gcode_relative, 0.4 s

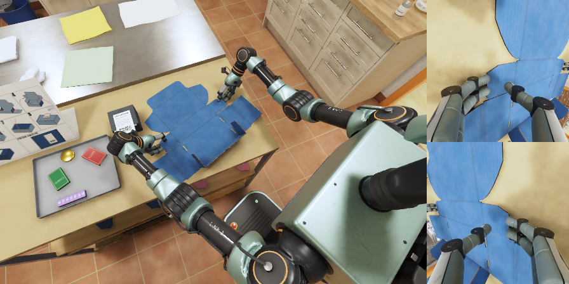R 633 -202 915, 2 55 -83, -3 -83 -55, 25, tips 0 -20 146, 12 22 147, -12 22 147. L 648 171 907, -2 -55 -83, -3 -83 55, 24, tips 0 20 146, 12 -22 147, -12 -22 147. Base. Camera 223 277 1780, 28 -30 -91, -69 -72 2

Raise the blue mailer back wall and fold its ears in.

T1 G91 G1 X-0.1 Y11.4 Z27.7 A0.0 B0.0 C0.0 S20.9
T1 M100 (middle) 0.0 -1.0 0.0
T2 G91 G1 X-1.8 Y-8.4 Z28.1 A0.0 B0.0 C0.0 S10.6
T2 M100 (middle) 0.0 1.1 -0.4
